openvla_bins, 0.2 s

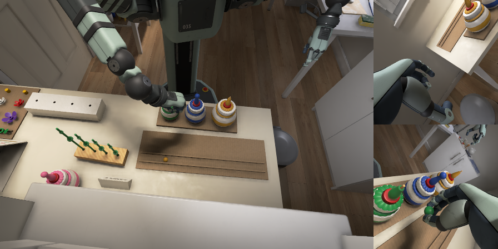R -41 -52 687, -1 47 88, 96 -25 15, 8, tips 13 27 105, 20 51 106, 6 45 105, -8 36 47. L 442 -247 726, -2 47 88, 27 -85 45, 38, tips 13 -5 95, 13 -74 96, 5 -37 62, -8 -34 55. Base. Camera 1478, 2 -47 -88

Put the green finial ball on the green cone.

118 98 124 129 124 121 0 128 128 128 128 128 128 128 128 128 128 128 128 128 128 128 128 128 128 122 128 128 128 128 128 128 128 128 128 128 128 128 128 128 128
